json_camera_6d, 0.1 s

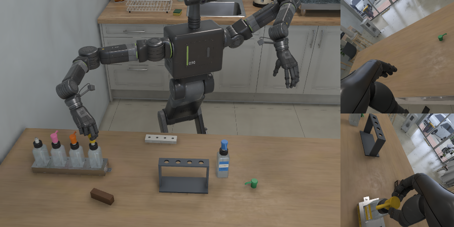R -344 95 1517, 3 83 56, 67 40 -63, 19, tips 16 29 124, 24 64 125, 6 62 124, -10 43 56, -22 42 51. L 523 -158 1643, 2 82 57, -33 -54 78, 96, tips 15 12 123, 21 -106 124, 4 -106 125, -13 -107 122, -28 -104 102. Base. Camera 2014, -2 -82 -57
{"right": {"position": [-0.344, 0.095, 1.517], "rotation": [0.742, -0.393, 0.542, 0.669, 0.401, -0.625], "gripper": 0.019, "thumb": [0.016, 0.029, 0.124], "index": [0.024, 0.064, 0.125], "middle": [0.006, 0.062, 0.124], "ring": [-0.010, 0.043, 0.056], "little": [-0.022, 0.042, 0.051]}, "left": {"position": [0.523, -0.158, 1.643], "rotation": [-0.944, 0.205, -0.259, -0.329, -0.536, 0.777], "gripper": 0.096, "thumb": [0.015, 0.012, 0.123], "index": [0.021, -0.106, 0.124], "middle": [0.004, -0.106, 0.125], "ring": [-0.013, -0.107, 0.122], "little": [-0.028, -0.104, 0.102]}, "base": [0.000, 0.000, 0.000]}

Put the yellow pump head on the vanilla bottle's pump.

{"right": {"position": [-0.344, 0.096, 1.516], "rotation": [0.740, -0.397, 0.543, 0.672, 0.408, -0.618], "gripper": 0.004, "thumb": [0.019, 0.056, 0.115], "index": [0.022, 0.052, 0.121], "middle": [0.006, 0.051, 0.120], "ring": [-0.010, 0.043, 0.056], "little": [-0.022, 0.042, 0.051]}, "left": {"position": [0.522, -0.158, 1.642], "rotation": [-0.944, 0.206, -0.258, -0.329, -0.537, 0.777], "gripper": 0.096, "thumb": [0.015, 0.012, 0.123], "index": [0.021, -0.106, 0.124], "middle": [0.004, -0.106, 0.125], "ring": [-0.013, -0.107, 0.122], "little": [-0.028, -0.104, 0.102]}, "base": [0.000, 0.000, 0.000]}
